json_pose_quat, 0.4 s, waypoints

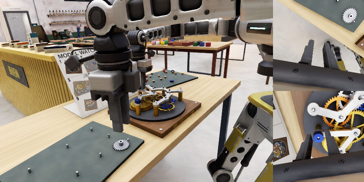R 501 -160 98, 0 0 -100, -80 60 0, 30. L 548 265 167, 0 0 -100, -40 -92 0, 22. Base. Camera 506 600 363, 1 -93 -36, -100 1 -7
{"right": {"position": [0.501, -0.160, 0.098], "rotation": [0.001, -0.445, 0.896, -0.001], "gripper": 0.030}, "left": {"position": [0.548, 0.265, 0.167], "rotation": [0.000, 0.979, -0.205, -0.001], "gripper": 0.022}, "base": [0.000, 0.000, 0.000]}

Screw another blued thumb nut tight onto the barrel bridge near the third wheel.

{"right": {"rotation": [0.002, -0.789, 0.614, 0.000]}}
